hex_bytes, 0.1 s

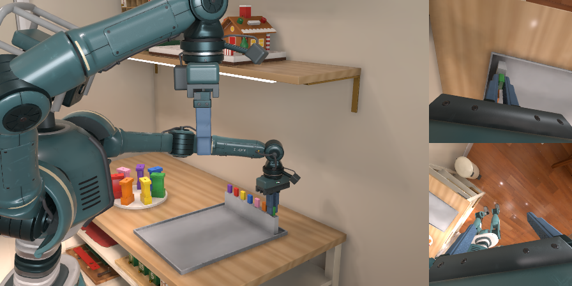R -18 197 703, 0 100 0, 1 0 -100, 110. L 189 649 1395, 1 100 1, -82 1 -58, 11. Base. Camera 737, 0 28 96, 100 1 0

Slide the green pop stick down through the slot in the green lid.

8008008008008008000008047F972F800800800FFC800800800
